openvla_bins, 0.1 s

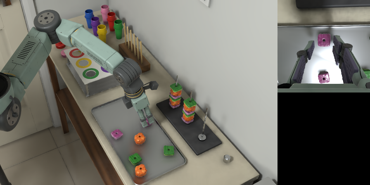R 18 87 1335, 22 61 76, 46 62 -63, 44. Base. Camera 1049, -1 -71 -70

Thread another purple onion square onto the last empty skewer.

128 132 131 128 129 129 93 128 128 128
